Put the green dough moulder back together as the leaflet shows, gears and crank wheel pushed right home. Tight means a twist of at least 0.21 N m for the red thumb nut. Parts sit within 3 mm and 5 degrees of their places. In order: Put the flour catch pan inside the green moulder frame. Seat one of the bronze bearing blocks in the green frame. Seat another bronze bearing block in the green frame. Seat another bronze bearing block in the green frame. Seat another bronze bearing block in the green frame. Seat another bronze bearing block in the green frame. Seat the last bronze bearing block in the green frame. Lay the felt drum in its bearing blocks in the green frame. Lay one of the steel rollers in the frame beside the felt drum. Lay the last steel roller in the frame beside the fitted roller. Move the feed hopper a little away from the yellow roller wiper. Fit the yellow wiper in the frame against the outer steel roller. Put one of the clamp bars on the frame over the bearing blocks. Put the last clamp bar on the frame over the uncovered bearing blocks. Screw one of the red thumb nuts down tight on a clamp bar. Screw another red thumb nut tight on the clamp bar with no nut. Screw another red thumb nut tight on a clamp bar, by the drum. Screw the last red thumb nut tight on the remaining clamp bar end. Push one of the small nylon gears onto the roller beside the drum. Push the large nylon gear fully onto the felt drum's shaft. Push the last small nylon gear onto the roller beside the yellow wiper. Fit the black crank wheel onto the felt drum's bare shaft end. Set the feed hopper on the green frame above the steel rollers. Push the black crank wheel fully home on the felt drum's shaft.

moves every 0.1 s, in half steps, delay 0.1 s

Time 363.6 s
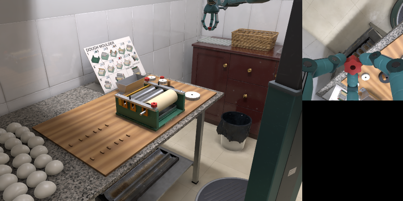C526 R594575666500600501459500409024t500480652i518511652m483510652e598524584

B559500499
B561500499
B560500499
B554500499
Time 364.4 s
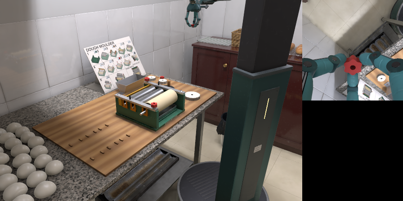C526 R574577706500600499459499409024t500480652i518511652m483510652e578524623

hold
hold
hold
hold
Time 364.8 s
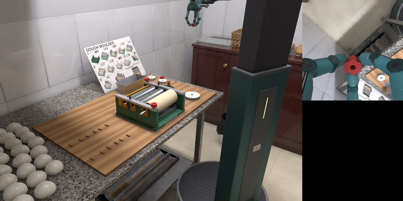C526 R575576705500600500459500409024t500480652i518511652m483510652e578524624

hold
hold
hold
hold
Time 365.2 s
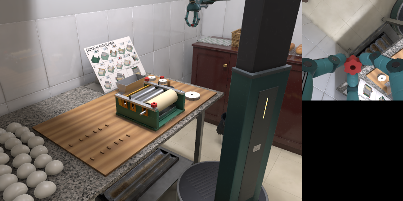C526 R574576706500600500459500409024t500480652i518511652m483510652e578524625

hold
hold
R498492502e500492500
R500476500e500476500
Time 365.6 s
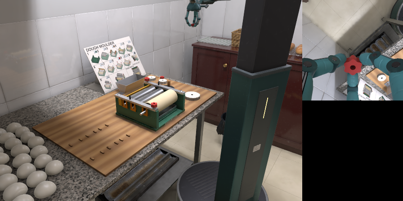C526 R574576706500600500459500409024t500480652i518511652m483510652e578524624

R502460498e500462500
R502448498e500454500
R500448498e500454500
R498450500e500454500
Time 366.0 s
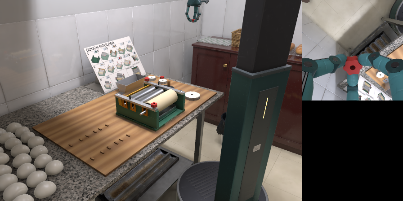C526 R574565705500600500459500409021t500481651i517510652m484509651e578515625

R498456500e500456500
R500458500e500456500
R502458500e500456500
R502464500e500458500
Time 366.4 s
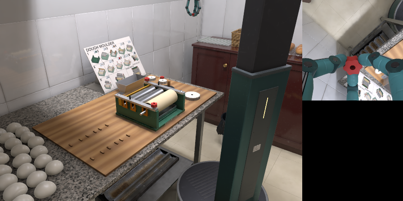C526 R574557706500600500459500409021t500481651i517510652m484509651e578507625

R500476500e500468500
Re500486498
hold
hold
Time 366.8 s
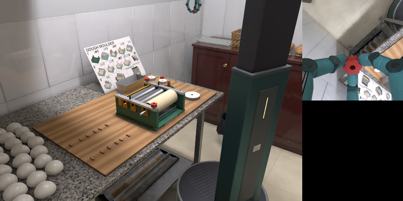C526 R574553705500600500459500409021t500481651i517510652m484509651e578501625

R500498500
hold
R495504493500498500500
R484514481500494500500
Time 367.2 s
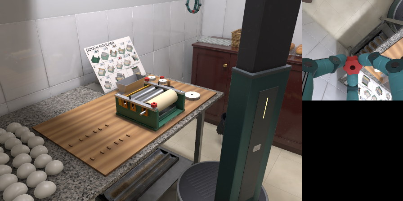C526 R574553705500600500459500409021t500481651i517510652m484509651e578501624

R473528462498488498500i486490492m514492493
R463540444498484498500i486490492
R456546429498480498500i486490492
R456548419498478498500i486490492
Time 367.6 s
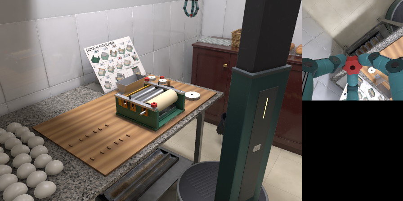C526 R567561694501600499470500405021t500481651i517510652m484509652e575523616

R457544414498478500500i486490492
R461544412498478500500i486490492
R463542411498476500500i486490492
R466540409498476498500i486490492
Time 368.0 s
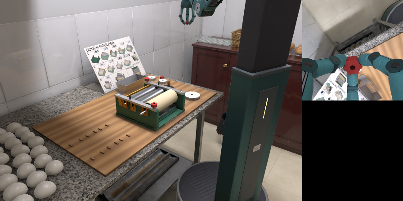C526 R559570678501600499484499401021t500481651i517510652m484509652e573538606

R466538409498476500500i486490492
R466538409498476500500i486490492
R470538406500476500500i486490492
R470538406500476500500i486490492
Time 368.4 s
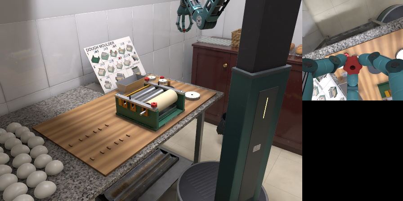C526 R552578658502600499502499400021t500481651i517510652m484509652e572552590

R472538406498476500500i486490492
R474536405498476498500i486490492
R474534405498476500500i486490492
R473534403498476500500i486490492
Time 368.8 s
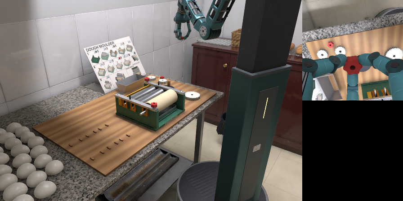C526 R546586638503600500520500402021t500481651i517510652m484509652e574562574

R475534403498474500500i486490492
R479534402498474500500i486490492
R479534402498472500500i486490492
R481532402498472500500i486490492
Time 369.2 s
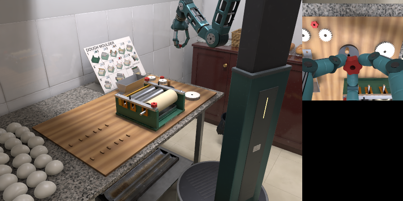C526 R540594614503600500541499409021t500481651i517510652m484509652e582569553

R483532401498472500500i486490492
R483532401500470500500i486490492
R485530401500470500500i486490492
R487530401498468502500i486490492
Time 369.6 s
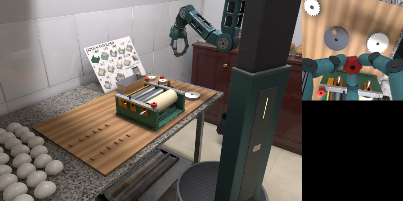C526 R537600596503600501557499418021t500481651i517510652m484509652e589570543

R489530400496468503500i486490492
R491530400496466501500i486490492m514491492
R493530400498464500500i486490492m514491492
R495532399498464502500i486490492m514491492
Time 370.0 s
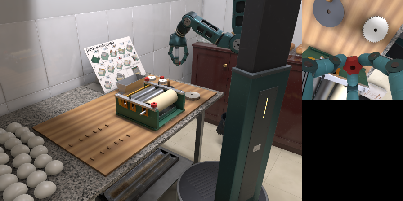C526 R535607572503600501578499437021t500481651i517510652m484509652e605569536

R499532398496462503500i486490492m514491492
R501530398496460503500i486490492m514491492
R501530400498460502500i486490492m514491492
R502530404498462502500i486490492m514491492
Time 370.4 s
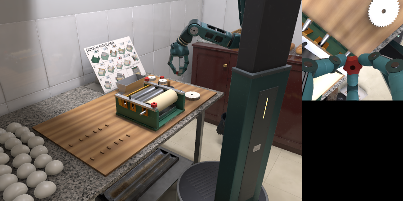C526 R535612553501600501591500459021t500481651i517510652m484509652e614567538

R504526416496464501500i486490492m514491492
R503522432496470501500i486489492m514491492
R504514455496480501500i486489492m514491492
R502506477498492500500i486489492m514491492
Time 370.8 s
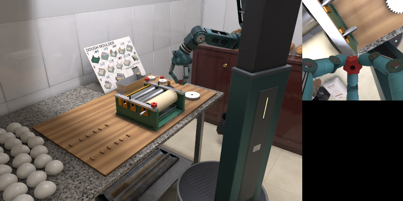C526 R536618536500600501598500482021t500481651i517510652m484509652e617566547

Ri486489492m514491492
Ri486489492m514491492
Ri486489492m514491492
Ri486489492m514491492
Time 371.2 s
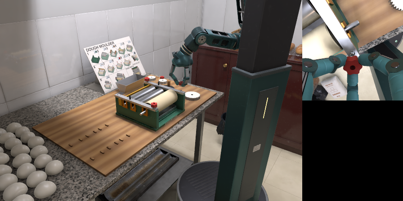C526 R536618535500600500599500484021t500481651i517510652m484509652e617566548

Ri486489492m514491492
R498500500i486489492m514491492
Ri486489492m514491492
R498500500i486489492m514491492
Ri486489492m514491492
Ri486489492m513491492
Ri487489492m513491492
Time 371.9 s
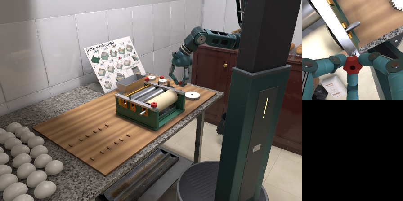C526 R535618535500600500599500483021t500481651i517510652m484509652e617566548

R500502500i487489492m513491492
R502504498i487489492m513491492
R502506498i487489492m513491493
R502508500i487489492m513491493
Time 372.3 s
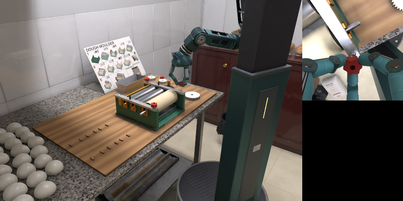C526 R536619535500600500599500483021t500481651i517510652m484509651e617566548

R502510500i487489492m513491493
R502510500i487489492m513491492
R500510500i487489492m513491492
R500510500i487489492m513491492
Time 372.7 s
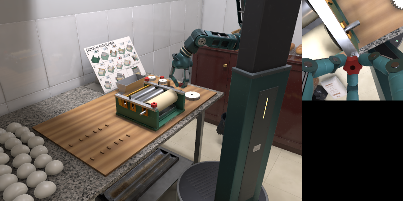C526 R536620535500600500599500484021t500481651i517510652m484509651e617566548

R500512500i487489492m513491493
R500512498i487489492m513491493
R500510500i487489492m513491493
R500508500i487489492m513490493
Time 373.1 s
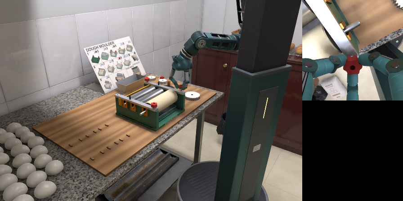C526 R536623534500600500599500483021t500481651i517510652m484509651e617566548

R500508500i487489492m513490493
R500506500500504500500i487489492m513490492
R500500500500500500500i487489492m513490492
Ri487489492m513490492
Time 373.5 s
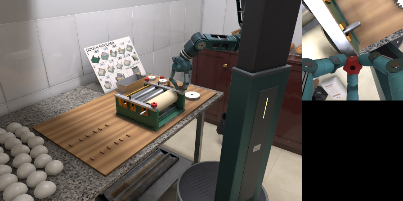C526 R536624534500600500598500482021t500481651i517510651m484509651e617566548

Ri487489492m513490493
Ri487489492m513490492
Ri487489492m513490492
Ri487489492m513490492
Ri487489492m513490492
R500500500500524500500i487489492m513490492
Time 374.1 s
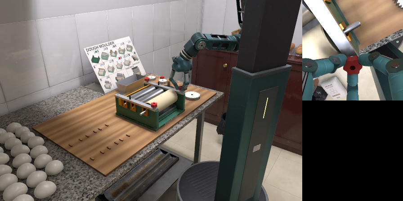C526 R536624534500600500599500483021t500481651i517510651m484509651e617566548

R500500500500562500500i487489492m513490492
R500500500500586500500i487489492m513490493
R500498500500594500500i487489492m513490493
R500496500500572500500i487489492m513490492
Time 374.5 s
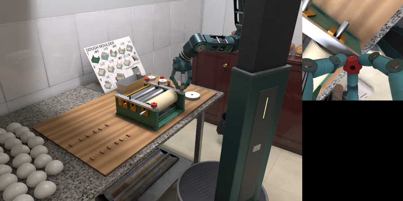C526 R536624534500600500581500441021t500481651i516509651m484509651e612567550

R500492500500534500500i487489492m513490492
Ri487489492m513490492
R500492500i487489492m513490492
Ri487489492m513490492
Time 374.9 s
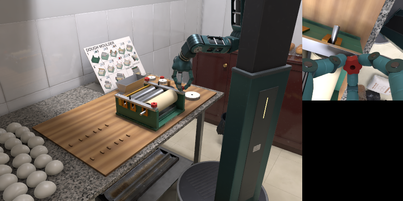C526 R536624534500600500565500424021t500481652i517510652m484509652e607568549

Ri487489492m513490492
Ri487489492m513490492
Ri487489492m513490492
Ri488489492m513490492
R490492500t500505498i494495497m506495497
R473490499t500499500i500500501m499500500
R473490485500498502500i500500499
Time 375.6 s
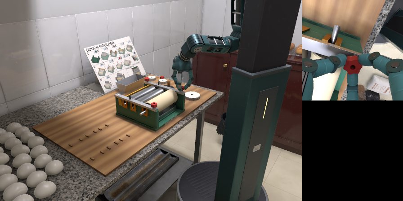C526 R536624535501600500565499424022t500481651i518510652m484509652e607569548

R489496463t500496500i496498497m498501500
R513500463500496500500t500496500i493496496m497502500
R539500482t500496500i495497497m496502500
R551502513500498498500t500491501i504502499m491505501
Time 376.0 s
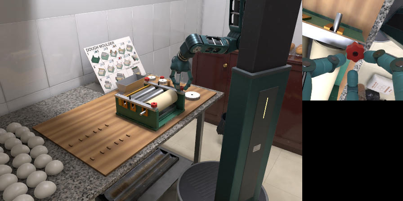C526 R535623529499600500567501425028t500477652i521512652m482510652e605569550

R553504543t500493500i507504500m492505501
R539506564501500496500t500499499i506503501
R503502560500498498500m497502500
R467500539t500502500
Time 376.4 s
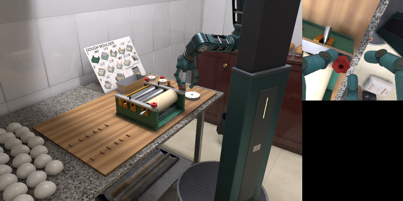C526 R541623535500600500568500426046t500466653i526515652m474515652e612567552

R441502513
R435502488502500500500m508495498
R453502466502498500500m509495498
R487500452m503498500
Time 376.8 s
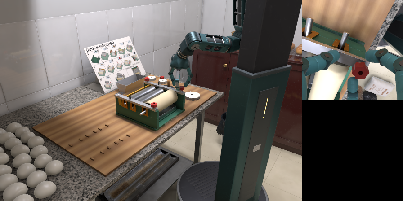C526 R531623538501600500569500427047t500468653i527516653m472516652e604569546

R520500443498498502500m500500501
R540500452i492496498m499501500
R552500476498498500500i492495498
R549502511i497498499
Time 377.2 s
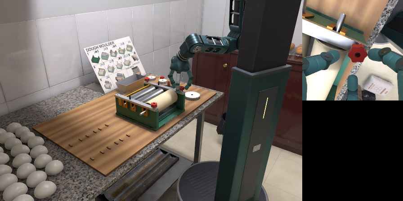C526 R534623530499600500570501428048t500468653i529517653m473516653e604569548

R539502544500498498500i500500501
R526504562t500507498i501501500
R499502559500500498500t500508498
R468498537500498500500t500503499
